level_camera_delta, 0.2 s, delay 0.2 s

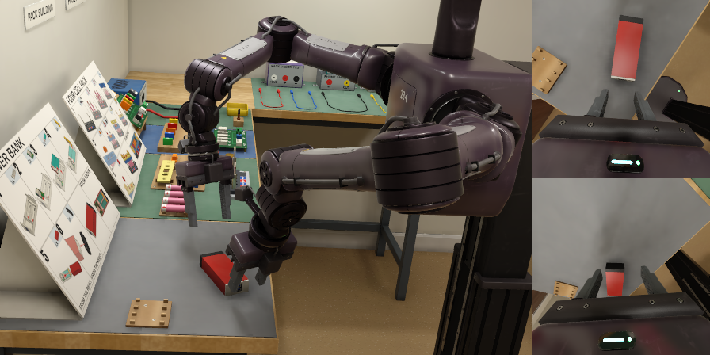R -77 553 1173, 16 96 -22, 80 1 60, 70. L 8 590 993, -21 92 34, 85 0 53, 47. Base. Camera 639, 3 36 93, 100 -7 0

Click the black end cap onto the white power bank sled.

R499470521501491501500 L525434465494482496525 B500500500
